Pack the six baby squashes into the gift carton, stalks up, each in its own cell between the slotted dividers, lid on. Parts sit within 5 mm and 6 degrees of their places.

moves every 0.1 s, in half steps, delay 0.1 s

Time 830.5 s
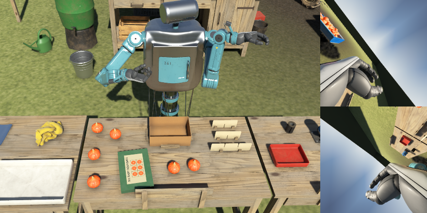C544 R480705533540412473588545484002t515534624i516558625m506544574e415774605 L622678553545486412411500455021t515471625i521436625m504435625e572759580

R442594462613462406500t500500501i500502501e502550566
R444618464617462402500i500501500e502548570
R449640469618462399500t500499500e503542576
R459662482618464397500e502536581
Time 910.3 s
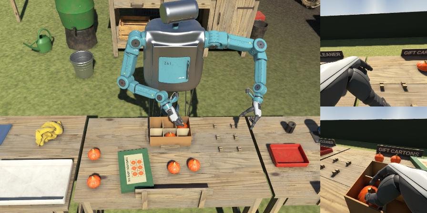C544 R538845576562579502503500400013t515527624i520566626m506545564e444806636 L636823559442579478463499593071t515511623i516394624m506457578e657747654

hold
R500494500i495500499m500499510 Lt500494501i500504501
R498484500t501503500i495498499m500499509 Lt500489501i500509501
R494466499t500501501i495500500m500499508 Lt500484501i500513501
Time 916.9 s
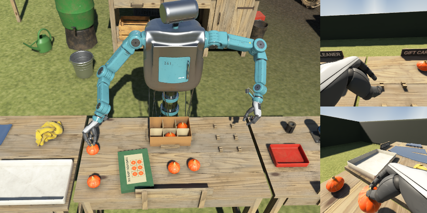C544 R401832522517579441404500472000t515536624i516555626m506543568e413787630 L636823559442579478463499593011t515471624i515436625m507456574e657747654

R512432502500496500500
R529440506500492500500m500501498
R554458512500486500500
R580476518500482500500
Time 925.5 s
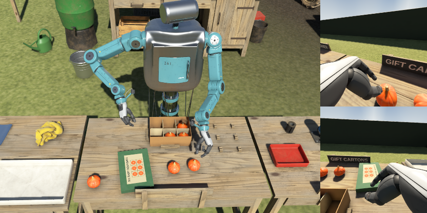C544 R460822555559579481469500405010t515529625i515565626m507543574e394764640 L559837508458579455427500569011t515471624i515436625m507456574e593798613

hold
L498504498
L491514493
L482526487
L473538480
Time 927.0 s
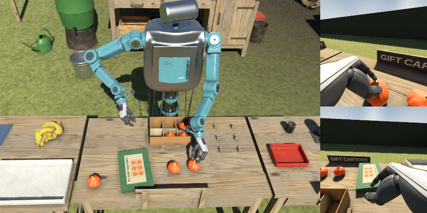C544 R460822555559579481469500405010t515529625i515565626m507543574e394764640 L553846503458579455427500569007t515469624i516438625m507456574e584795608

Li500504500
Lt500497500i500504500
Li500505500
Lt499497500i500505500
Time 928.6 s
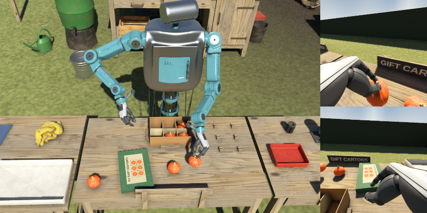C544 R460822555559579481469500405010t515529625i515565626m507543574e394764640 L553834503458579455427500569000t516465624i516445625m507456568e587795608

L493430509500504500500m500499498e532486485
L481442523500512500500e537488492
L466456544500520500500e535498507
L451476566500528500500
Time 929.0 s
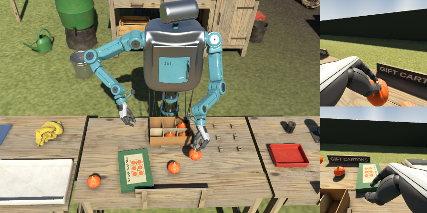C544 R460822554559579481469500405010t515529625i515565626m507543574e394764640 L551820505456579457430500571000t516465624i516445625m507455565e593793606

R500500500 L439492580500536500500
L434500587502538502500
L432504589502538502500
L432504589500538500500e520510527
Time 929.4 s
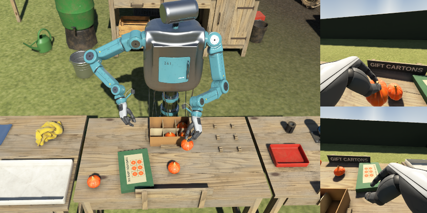C544 R460822555559579481469500405010t515529625i515565626m507543574e394764640 L539817521448579468448500585000t516465624i516445625m507455565e598796612

L432504589500540500500e519506521
L432504589500540500500e515506518
L430504589500538502500e508508515
L430506589500538500500e504506512
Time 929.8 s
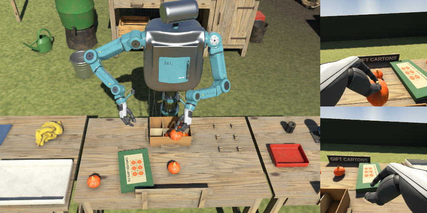C544 R460822555559579481469500405010t515529625i515565626m507543574e394764640 L524818540441579483473500596000t516465624i516445625m507455565e602798617

L430504587500538500500e497504509
L430504587500538500500e493502505
L432504587502538502500
L437504580502536502500
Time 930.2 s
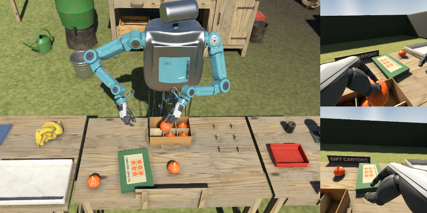C544 R460822555559579481469500405010t515529625i515565626m507543574e394764640 L509819559439579499500501600000t516465624i516445625m507455565e601799619

L447502567500530500500
L462500546500520500500
L480500527500512500500
L492500511
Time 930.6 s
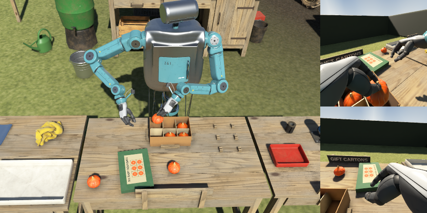C544 R460822555559579481469500405010t515529625i515565626m507543574e394764640 L498820573440579513521500598000t516465624i516445625m507455565e598800619

hold
hold
hold
L502510500
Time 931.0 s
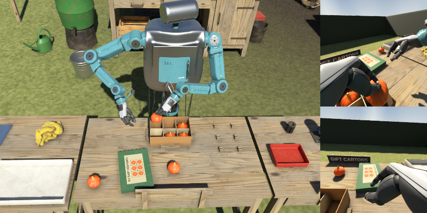C544 R460822555559579481469500405010t515529625i515565626m507543574e394764640 L497820575440579514523500597000t516465624i516445625m507455565e598800619

L502524500
L500544500
L498562500t501493498i501505499
L500576502e501508518
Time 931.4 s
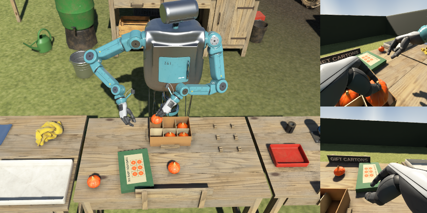C544 R460822555559579481469500405010t515529625i515565626m507543574e394764640 L497825575440579514523500597000t516465624i516445625m507455565e598801621

L500580502e498508516
L502570500
L500552500
L500532500
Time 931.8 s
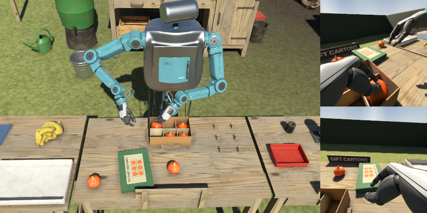C544 R460822555559579481469500405010t515529625i515565626m507543574e394764640 L497840575440579514523500597000t516464624i516444626m507455565e598803624

L500516500
L500506500
hold
hold
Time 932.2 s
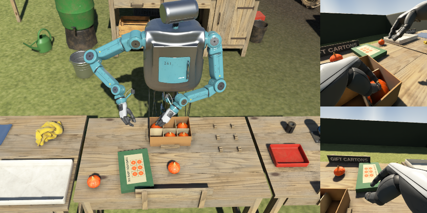C544 R460822555559579481469500405010t515529625i515565626m507543574e394764640 L497845575440579514523500597000t516464624i516444626m507455565e597803626

Lt500502500i499498500
Lt501501499
Lt501501499
Lt501502499i500498500
L500502500t500504500
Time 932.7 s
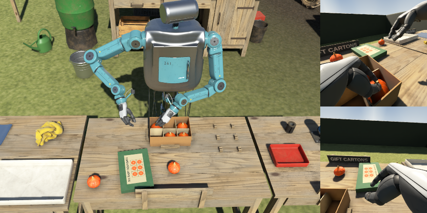C544 R460822555559579481469500405010t515529625i515565626m507543574e394764640 L497845575440579514523500597002t517465623i516442626m507455565e597803626

Lt499505501i500498500
Lt498505501
Li501498500
hold
Li501498500
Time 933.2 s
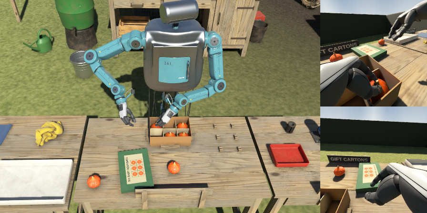C544 R460822555559579481469500405010t515529625i515565626m507543574e394764640 L497845575440579514523500597009t515471624i516440626m507455565e597803626

Lt500501500i501498500
Li501498500
Li501498500
R499500492 L500494500t500499500i497497499m500500506
R499500480500504500500 L502482500i497498500
R496500458500510500500 L506464497m500500506
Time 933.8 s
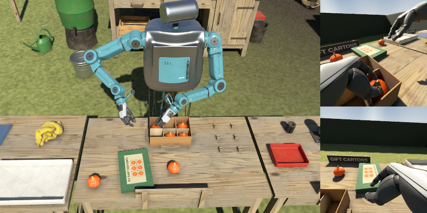C544 R460822553559579481469500405010t515529625i515565626m507543574e394764640 L497844575440579514523500597011t515472624i516436625m507455567e597803626

R494502430500516500500 L514446496
R492500406500520500500 L530438496500496500500m499500502
R490500394500522500500 L553444492500494500500m499500502e550484495
R490500390500524500500 L577458490502492500500e569478502
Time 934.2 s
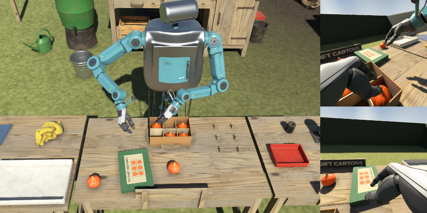C544 R459823538556579474458500409010t515529625i515565626m507543574e399772633 L502833574440579513521500598011t515471624i515435626m506455572e600802624

R489500388500524500500 L599470485500488500500e583474514
R489502388498524502500 L609478486500486502500m500501501
R490502390498524502500 L613482485500486502500
R492500404500522500500 L611482485500486500500m500501501
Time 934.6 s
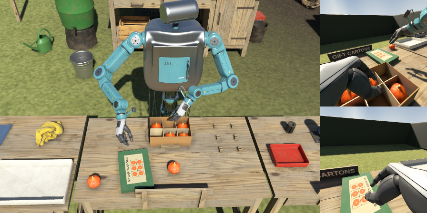C544 R456823514551579465444500417010t515529625i515565626m507543574e411780619 L522827571439579508513500599011t515471624i515435626m506456573e616797627

R493500426500516500500e544502445 L611482485500486500500
R493500455498510502500 L611482485500486500500
R495500479498506502500 L613482485502486500500
L611482485500486500500e573426527
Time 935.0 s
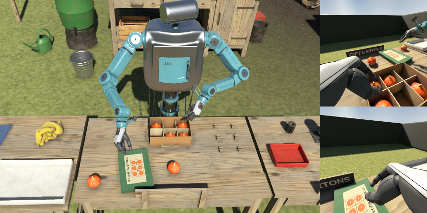C544 R455823501547579461436500423010t515529625i515565626m507543574e420782607 L546823568438579501502500600010t515471624i515435626m506457574e634787634

L611482485500486500500
L611482485500486500500
L613482485500484500500
L613482485500484500500
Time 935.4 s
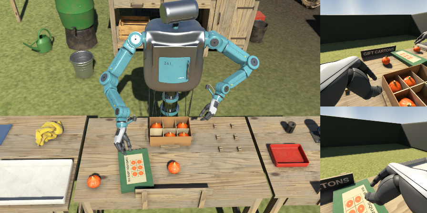C544 R455823500547579460435500424010t515529625i515565626m507543574e421782607 L569819565438579495492500600010t515471624i515435626m506457574e648771641

L611482485500486500500
L611482485500486500500
L613482485500486500500
L613482485500486500500
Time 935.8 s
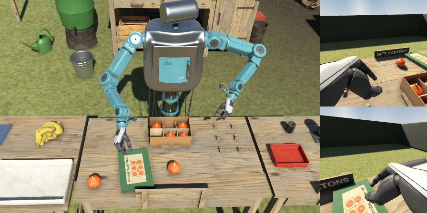C544 R455823500547579460435500424010t515529625i515565626m507543574e421782607 L592816562439578488482500598010t515471624i515435626m506457574e656753646

L611482485500486500500
L603484485502486500500
L591486488502488500500
L583486488500488498500
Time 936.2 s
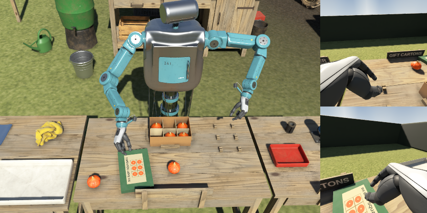C544 R455823500547579460435500424010t515529625i515565626m507543574e421782607 L615812559440578483472500596010t515471624i515435626m506457574e658736647

L579488488500490498500
L581488488500490500500e493442465
L565490490500492500500e491450465
L541492492500494500500e493470479
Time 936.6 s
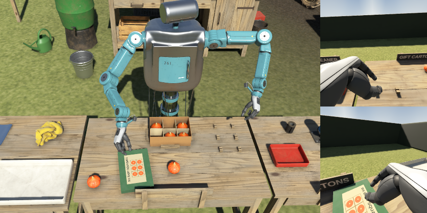C544 R455823500547579460435500424010t515529625i515565626m507543574e421782607 L633809557442579478465500593010t515471624i515435626m506457574e657722641

L520498497
L508498499
hold
hold
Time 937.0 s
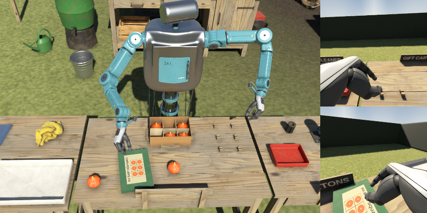C544 R455823500547579460435500424010t515529625i515565626m507543574e421782607 L635808557442579477463500593010t515471624i515435626m506457574e657721640

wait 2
B500497501
B500489504
B500479507
B500468510
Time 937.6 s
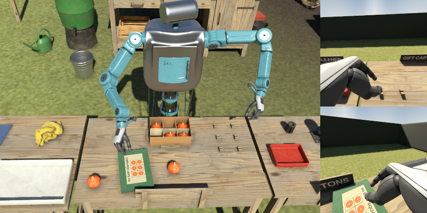C544 R455823500547579460436499423010t515529625i515565626m507543574e419782606 L635809557442578477463500593010t515471624i515435626m506457574e655721641

B500459514
B501451517
B501444519
B502439520
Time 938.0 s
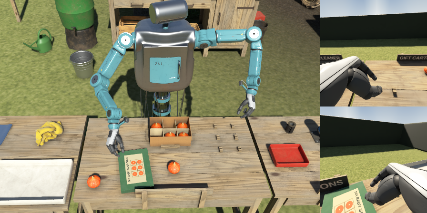C544 R444823497548579462439500421010t515529625i515565626m507543574e405782601 L621809561443578475459500591010t515471624i515435626m506457574e639721645

B502435522
B502433523
B501433523
B501435522
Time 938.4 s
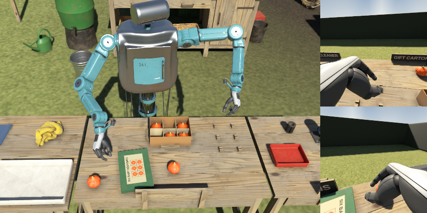C544 R426823490551579465444500417010t515529625i515565626m507543574e381782592 L599808566445579471453500588010t515471624i515435626m506457574e611721651

B501438521
B502443520
B501449518
B501456515
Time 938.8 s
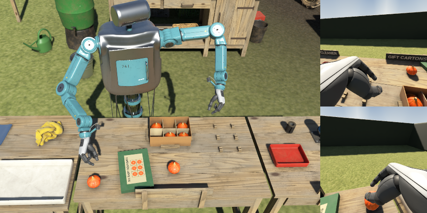C544 R408823481553579469450500413010t515529625i515565626m507543574e354782579 L576808569448579467447500585010t515471624i515435626m506457574e579721656

B500465511
B500475508
B500486505
hold
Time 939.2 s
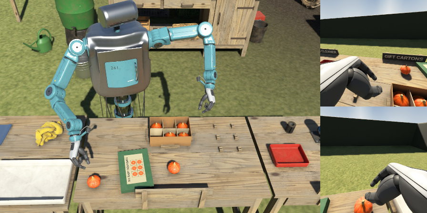C544 R400823477554579471453500412010t515529625i515565626m507543574e345782574 L565808570449579466444500583010t515471624i515435626m506457574e569721657

hold
hold
R500500500
hold
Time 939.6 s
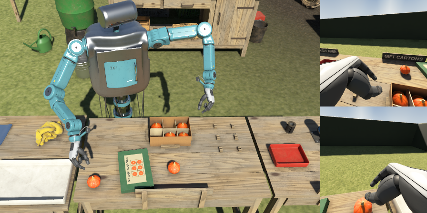C544 R401823477554579471453500412010t515529625i515565626m507543574e345782574 L565809571449579466444500583010t515471624i515435626m506457574e568721657

hold
hold
R500502500e505508503 L500502500
R500514500e518536511 L500514500e500516502
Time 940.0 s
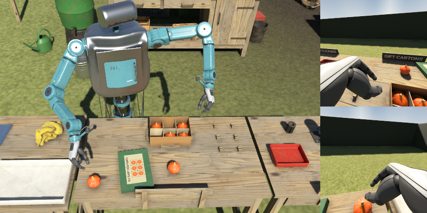C544 R401823477554579471453500412010t515529625i515565626m507543574e345782574 L565808571449579466444500583010t515471624i515435626m506457574e567721657

R500534500e531568520 L500532500e503534504
R500550500e540586522 L502548500e503550504
R500554500e541586520 L500552498e502554502
R500550500e541580518 L500548498e502550502
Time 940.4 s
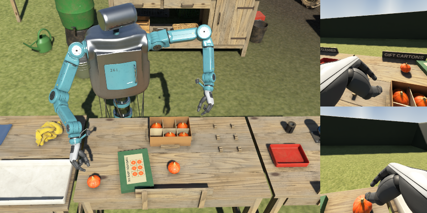C544 R401829477554579471453500412010t515529625i515565626m507543574e350794577 L565815571449579466444500583010t515471624i515435626m506457574e568727657

R500536500e539574514 L500538500e500540502
R500518500e536560511 L500520500e498522502
R500504500e527534508
hold
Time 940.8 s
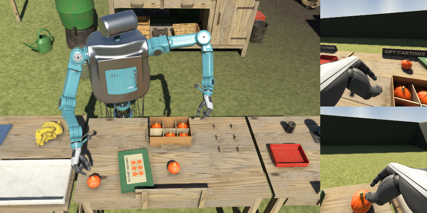C544 R401837477554579471453500412010t515529625i515565626m507543574e358809580 L565823570449579466444500583010t515471624i515435626m506457574e568736658

hold
hold
hold
R508512497
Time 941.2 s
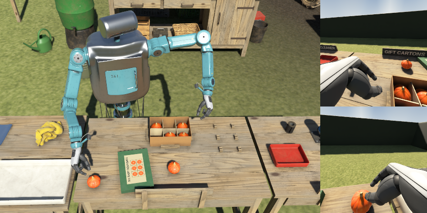C544 R400837477554579471453500412010t515529625i515565626m507543574e359810581 L565822570449579466444500583010t515471624i515435626m506457574e568735658

R515522494
R527536490
R530542487500502500500
R527536490
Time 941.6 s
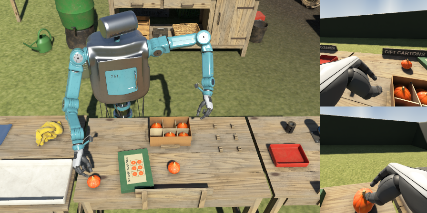C544 R404842476554579471453500412010t515529625i515565626m507543574e365811580 L565822570449579466444500583010t515471624i515435626m506457574e568735658

R515520494
R506510497
hold
hold
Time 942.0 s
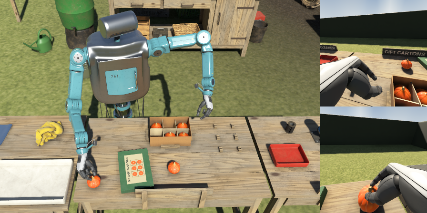C544 R407846474554579471453500412010t515529625i515565626m507543574e367811579 L565822570449579466444500583010t515471624i515435626m506457574e568735658

hold
Rt500505500i500494500
hold
Rt500505500i500493500
Rt500505500i501493500
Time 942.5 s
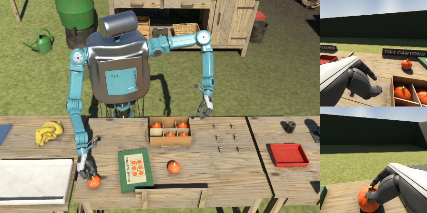C544 R407846474554579471452500412005t515532625i515561626m507543574e367811579 L565822570449579466444500583010t515471624i515435626m506457574e568735658

Rt500505500i501493500
Rt500505500i500498499
Rt500503499i501495498
Rt500506498i501491497m500500498
